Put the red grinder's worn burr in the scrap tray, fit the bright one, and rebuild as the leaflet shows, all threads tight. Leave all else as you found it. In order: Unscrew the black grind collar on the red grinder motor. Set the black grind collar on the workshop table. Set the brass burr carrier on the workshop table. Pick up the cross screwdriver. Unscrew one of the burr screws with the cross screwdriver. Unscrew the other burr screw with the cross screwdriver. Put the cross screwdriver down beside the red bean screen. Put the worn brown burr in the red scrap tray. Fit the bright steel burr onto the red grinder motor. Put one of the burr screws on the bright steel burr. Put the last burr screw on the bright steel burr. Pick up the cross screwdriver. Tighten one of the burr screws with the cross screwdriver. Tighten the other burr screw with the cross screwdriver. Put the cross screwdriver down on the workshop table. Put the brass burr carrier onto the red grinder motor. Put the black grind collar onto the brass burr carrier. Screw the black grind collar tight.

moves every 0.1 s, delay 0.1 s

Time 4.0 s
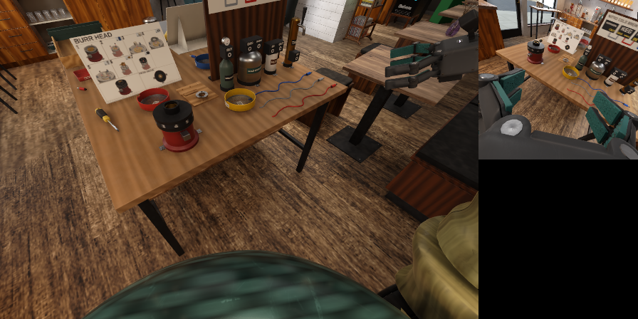C550 R595555374424545546552502585112e559454297 E492549

hold
E509498
E533493
E566485
E599478
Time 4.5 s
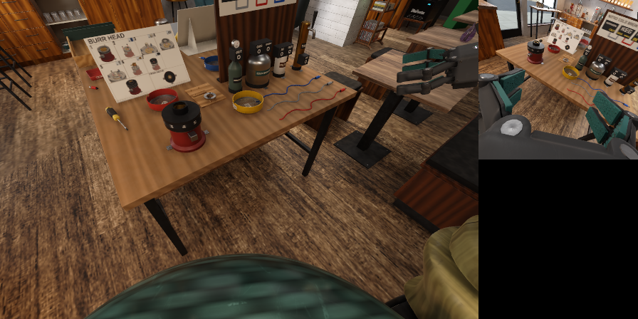C549 R606556367427545552558502581112e564454293 E496548

E622473
E630471
E623473
E601478
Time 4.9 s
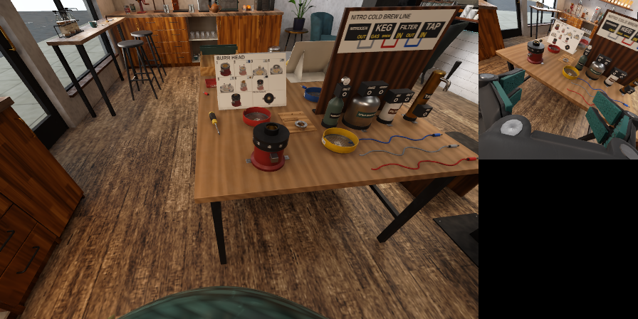C542 R659558298461545581590502543112e587457254 E525542

E567485
hold
hold
hold
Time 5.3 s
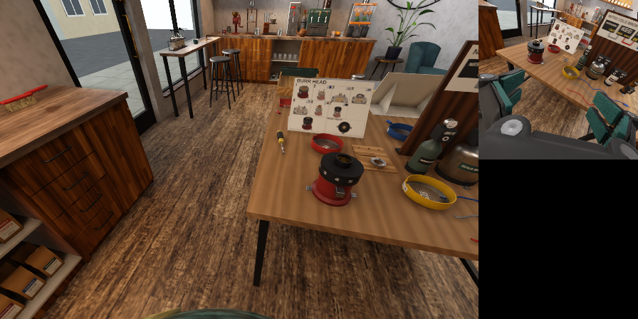C539 R673559250486545588599502515112e591458228 E542538

hold
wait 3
R500498500
R500494500e500494500
R499488500e500488500
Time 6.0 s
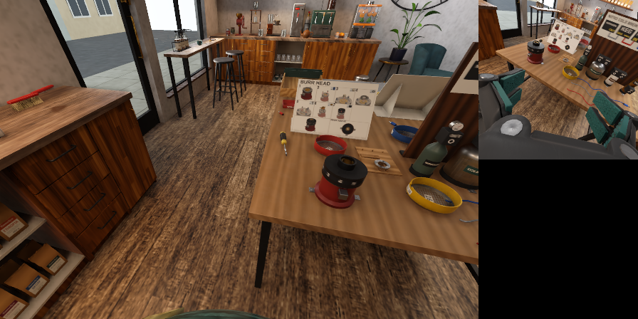C539 R673559248487545588599502514112e591458227 E542538

R499484500e501483500
R499480501e500480500
R500475501e498478500
R500473500e496478500
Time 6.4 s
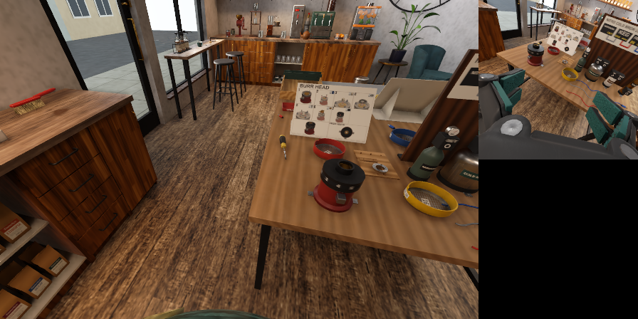C539 R673559248487545588599502514112e591458227 E542538

R499477500e498480500
R499480500e500480500
R500480500e501479500
R500479500e501479500
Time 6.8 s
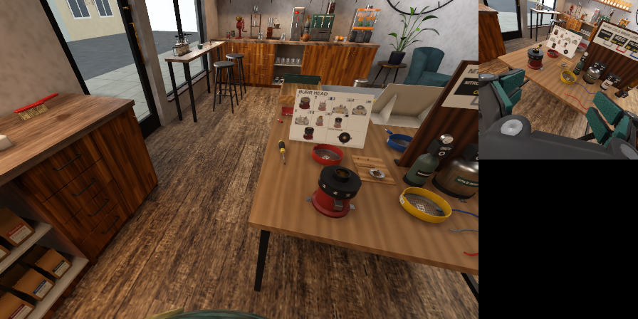C539 R673558248487545588599502514112e590458227 E542538

R499479500e500479500
R499480501e500480500
R500479501e500480500
R500480500e501480500
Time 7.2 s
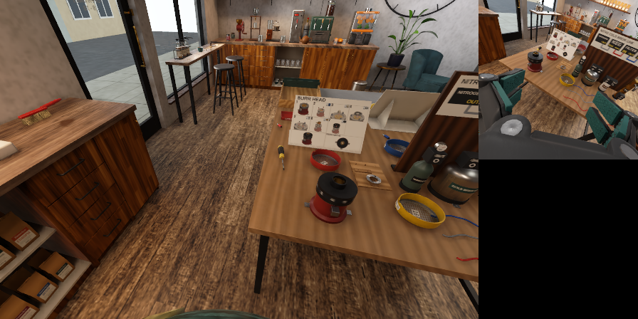C539 R673558248487545588599502514112e590457227 E542538

R499480500e500479500
R499479500e500479499
R500478500e500479500
R500479500e501479500
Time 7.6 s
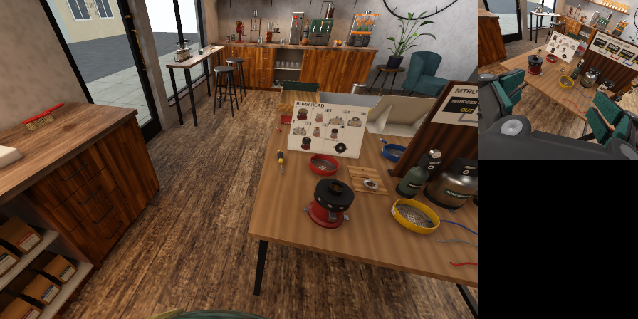C539 R673558248487545588599502514112e590458227 E542538

R500480501e500479500
R499479501e500479500
R499479500e500479500
R499479500e500479500
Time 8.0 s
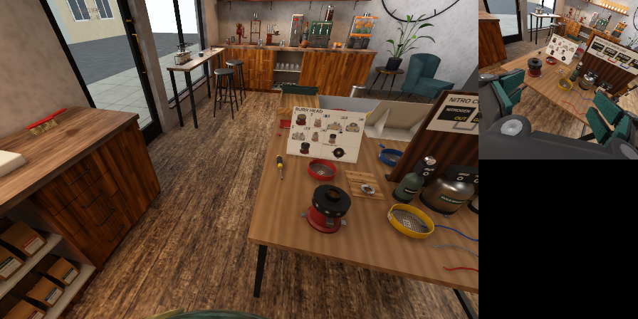C539 R673558248487545588599502514112e590456227 E542538

R500480500e501480500
R500483500e503481500
R500488500e504484500
R499494500e502491501
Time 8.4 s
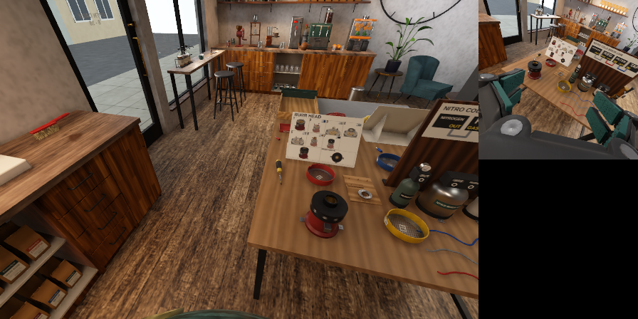C539 R673558248487545588599502514112e590458227 E542538

hold
hold
hold
hold
hold
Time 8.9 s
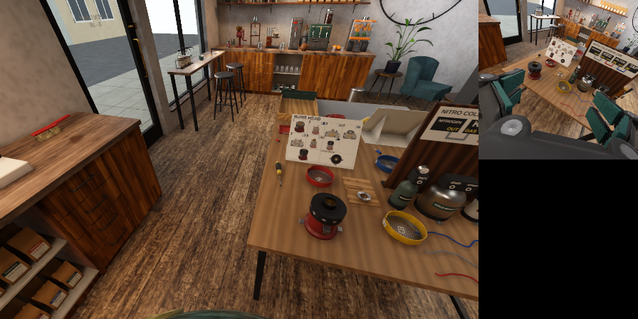C539 R673560248487545588599502514112e591458227 E542538

B500500502
B500500506
B500500513
B501500521
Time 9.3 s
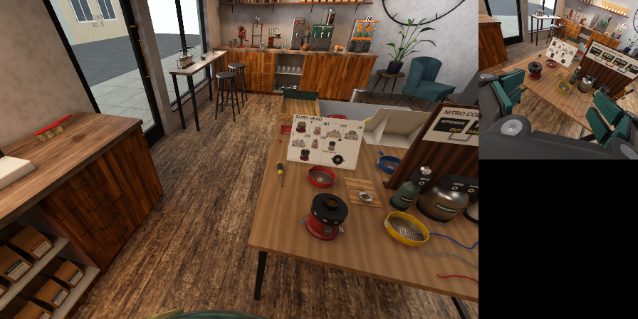C538 R673560248487545588599502514112e591458227 E542538

R500500502 B501500529
R500500503 B501500535
B502500541
B502500548
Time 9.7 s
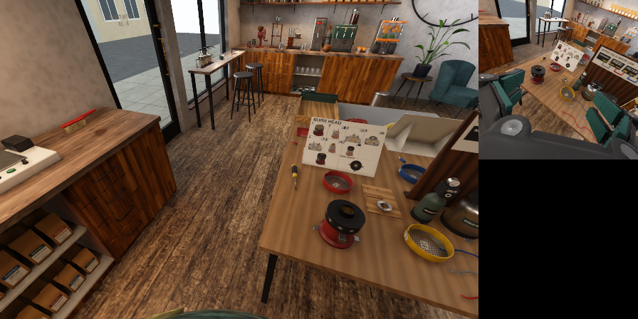C539 R673560249487545588599502514112e591458227 E542538

B502500554
R499499502 B502500559
B502500564
B502500569
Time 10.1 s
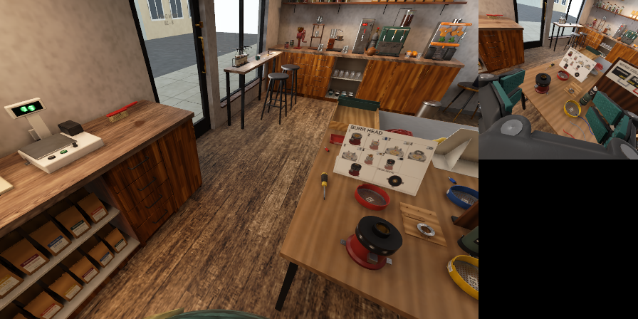C539 R673560249487545588599502514112e591458225 E542538

R499500501 B503500573
B503500577
B503500579
B503500581
